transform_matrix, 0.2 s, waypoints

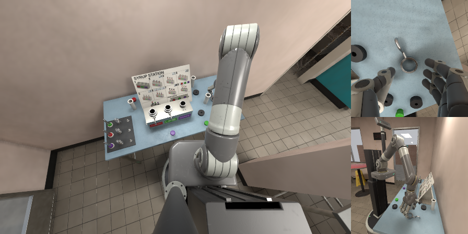R 601 -188 61, -1 -2 -100, -27 -96 2, 71, tips 0 -48 176, 30 46 178, 0 46 178, -30 46 178. Base. Head 0 63. Camera 4 156 844, 45 0 -89, -1 -100 0
matrix: 0.962 -0.274 -0.009 0.601 -0.275 -0.961 -0.015 -0.188 -0.004 0.017 -1.000 0.061; gripper: 0.071; thumb: 0.000 -0.048 0.176; index: 0.030 0.046 0.178; middle: 0.000 0.046 0.178; ring: -0.030 0.046 0.178
base: 0.000 0.000 0.000
head: -0.008 1.102

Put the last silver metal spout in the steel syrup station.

matrix: 0.962 -0.272 -0.003 0.601 -0.272 -0.962 -0.017 -0.187 0.002 0.018 -1.000 0.057; thumb: 0.000 -0.049 0.176; index: 0.030 0.047 0.178; ring: -0.030 0.047 0.178
